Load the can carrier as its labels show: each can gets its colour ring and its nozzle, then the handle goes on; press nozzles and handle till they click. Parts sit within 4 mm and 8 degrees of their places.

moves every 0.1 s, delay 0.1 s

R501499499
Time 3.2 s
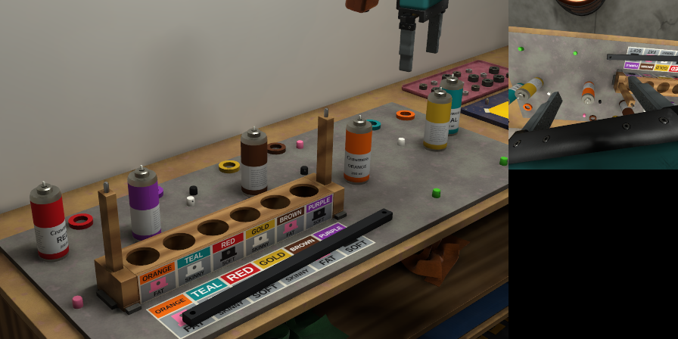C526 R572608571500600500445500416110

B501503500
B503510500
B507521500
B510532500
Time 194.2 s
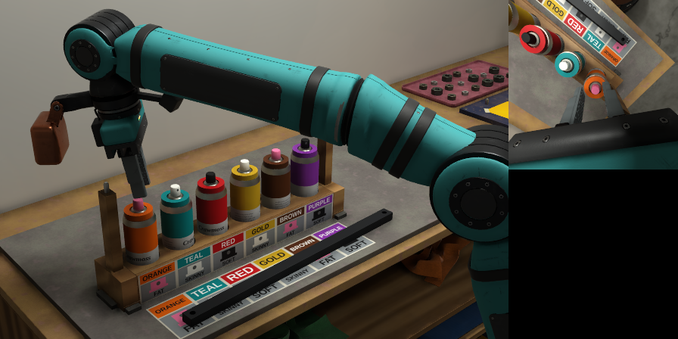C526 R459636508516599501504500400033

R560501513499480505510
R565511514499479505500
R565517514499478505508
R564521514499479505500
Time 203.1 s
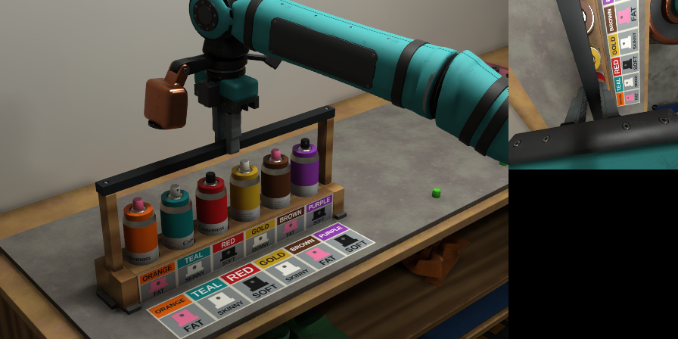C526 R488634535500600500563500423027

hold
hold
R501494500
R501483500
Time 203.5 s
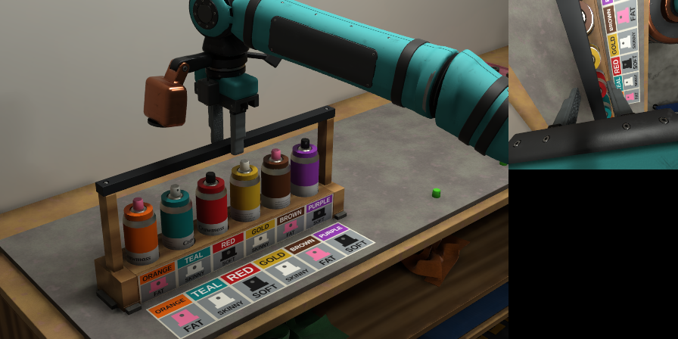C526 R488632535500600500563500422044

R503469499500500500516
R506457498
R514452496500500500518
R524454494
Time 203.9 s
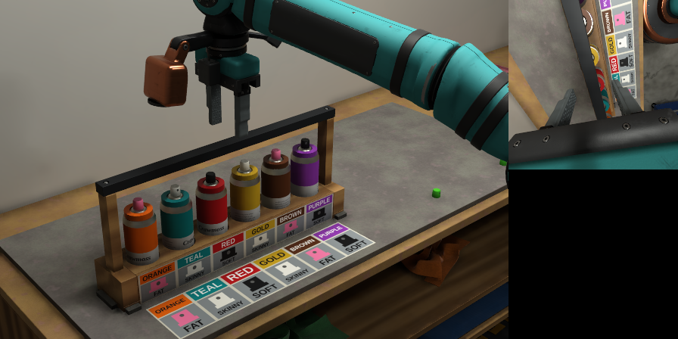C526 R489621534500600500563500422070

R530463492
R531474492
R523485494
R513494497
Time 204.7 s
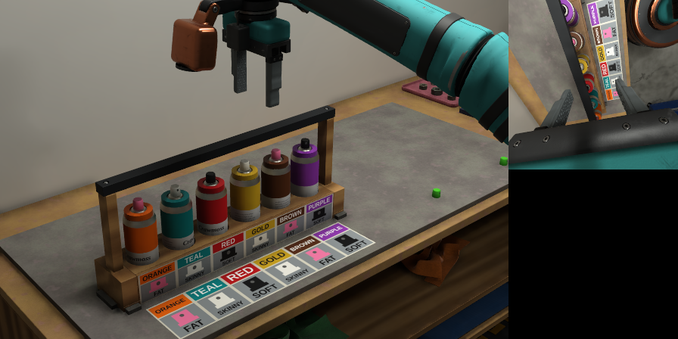C526 R500610532500600500563500422070

hold
hold
hold
hold
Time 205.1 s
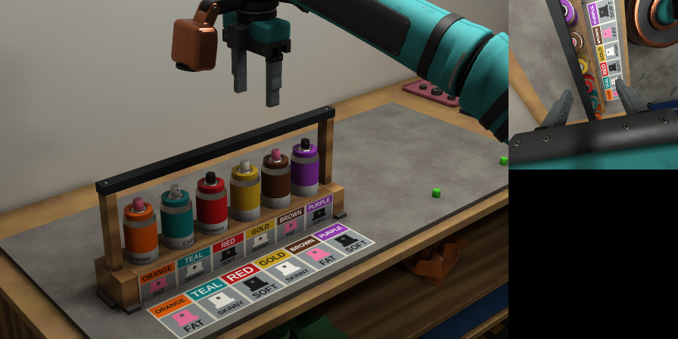C526 R500610532500600500563500422070

hold
hold
hold
hold
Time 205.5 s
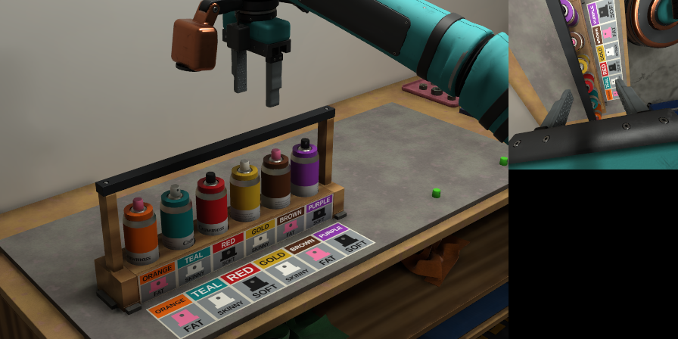C526 R500610532500600500563500422070

done
